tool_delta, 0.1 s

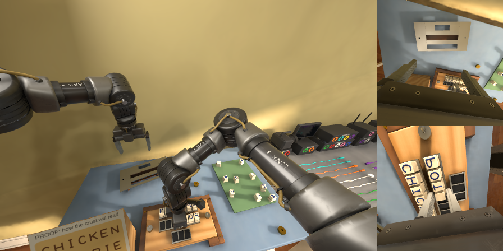R -38 607 229, 0 100 0, 19 0 -98, 31. L -240 395 421, 0 100 0, 98 0 19, 110. Base. Camera 658, 0 54 84, 100 0 0

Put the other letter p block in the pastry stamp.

R503499479 L500500500 B500500500
